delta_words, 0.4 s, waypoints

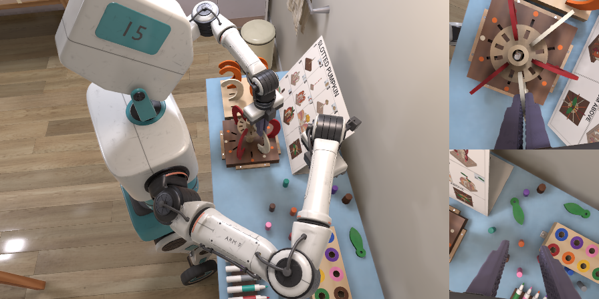R 221 834 383, 12 99 6, 41 0 -91, 47. L 78 960 613, 0 100 0, 82 0 57, 5. Base. Camera 1138, -5 87 49, 100 6 0

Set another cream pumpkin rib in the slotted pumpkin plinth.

R near 1 L down 8 away 2 tipaway 0 close 5 B499500500
